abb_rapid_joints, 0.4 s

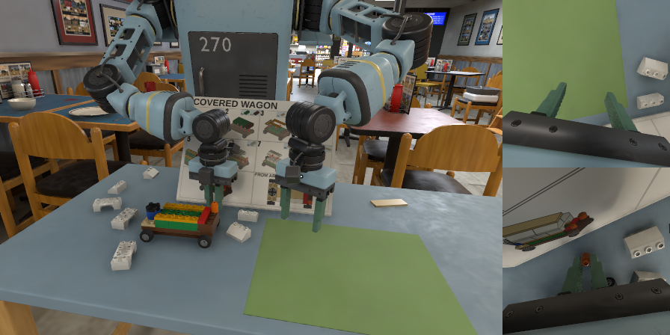R joints 64 13 -87 87 -129 82 92, 376 -8 22, 0 1 -100, 27 96 0, 14. L joints 89 33 -108 84 -102 63 -158, 490 201 67, 1 0 -100, -55 -83 0, 65. Torso joints 486. Base. Camera 1044 137 401, -92 -7 -37, -9 100 2
T_ROB_R: MoveAbsJ [64.2,12.8,-87.1,87.1,-129.4,81.7,92.0], vmax, fine, tool0;
T_ROB_R: g_MoveTo 14.4;
T_ROB_L: MoveAbsJ [89.4,32.9,-107.5,83.9,-101.9,62.9,-157.7], vmax, fine, tool0;
T_ROB_L: g_MoveTo 65.4;
Set_torso [485.7];
Set_base [0.0,0.0,0.0];

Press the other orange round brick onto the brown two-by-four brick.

T_ROB_R: MoveAbsJ [66.5,13.5,-85.7,90.4,-127.3,84.9,91.9], vmax, fine, tool0;
T_ROB_R: g_MoveTo 0.0;
